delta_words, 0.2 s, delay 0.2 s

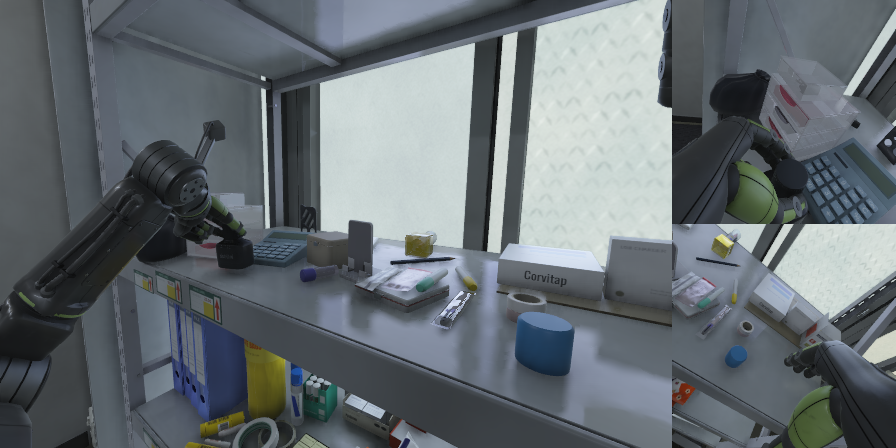R 163 -56 129, 0 100 0, 62 0 79, 96, tips 15 -12 123, 21 106 124, 4 106 125, -13 107 122, -28 104 102. L -206 91 575, 43 59 69, 85 0 -53, 30, tips 16 -22 124, 24 -67 125, 6 -68 125, -10 -43 56, -22 -42 51. Camera 1496, 0 14 99, 100 0 0

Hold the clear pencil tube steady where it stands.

R right 0 tipaway 0 L down 9 cw 1 tipleft 1 close 15t501484496i499508498m500507497r500500500l500500500
